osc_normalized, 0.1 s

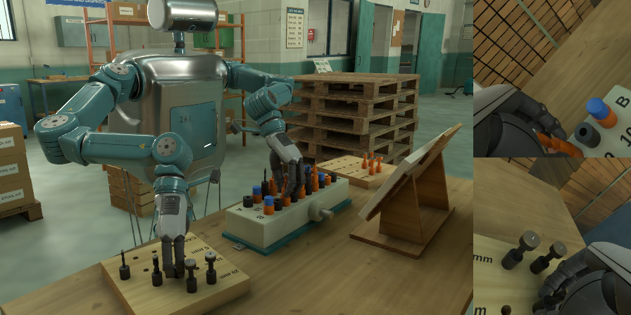R 578 -439 848, 0 0 -100, 66 -75 0, 11, tips 15 34 124, 24 61 125, 6 59 125. L 599 -119 915, 0 0 -100, -99 17 0, 11, tips 15 -34 124, 24 -60 125, 6 -59 125. Base. Camera 1075 -812 1238, -65 71 -28, 74 67 -2

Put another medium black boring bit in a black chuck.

[0.000, 0.000, 0.000, 0.000, 0.000, 0.000, 1.00, -0.003, -0.006, 0.003, 0.001, 0.008, 0.002, 0.000, 0.000, 0.000, 0.000, 0.000, 0.000, 0.000, 0.000, 0.000, 0.72, 0.000, 0.007, 0.001, -0.002, -0.006, 0.000, -0.002, -0.008, 0.000, 0.000, 0.000, 0.000]
